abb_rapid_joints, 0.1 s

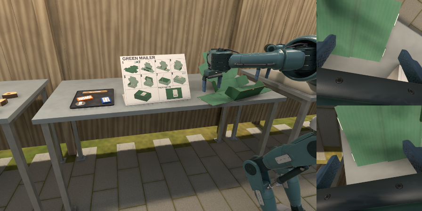R joints 77 49 -80 98 83 -89 48, 482 -234 84, 1 4 -100, 0 100 4, 110. L joints 83 54 -89 97 87 -85 44, 478 267 83, 0 -4 -100, 0 100 -4, 110. Torso joints 338. Base. Camera -339 1105 475, 79 -44 -42, -48 -88 1
T_ROB_R: MoveAbsJ [77.3,49.3,-80.4,97.6,83.1,-88.8,47.7], vmax, fine, tool0;
T_ROB_R: g_MoveTo 109.9;
T_ROB_L: MoveAbsJ [83.4,53.7,-88.6,97.2,87.4,-85.1,43.6], vmax, fine, tool0;
T_ROB_L: g_MoveTo 110.0;
Set_torso [338.2];
Set_base [0.0,0.0,0.0];

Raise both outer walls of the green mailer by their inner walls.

T_ROB_R: MoveAbsJ [76.6,49.1,-80.6,97.4,82.5,-88.1,47.6], vmax, fine, tool0;
T_ROB_R: g_MoveTo 110.0;
T_ROB_L: MoveAbsJ [82.5,53.6,-88.9,96.9,86.7,-84.3,43.5], vmax, fine, tool0;
Set_base [0.0,-0.2,0.0];
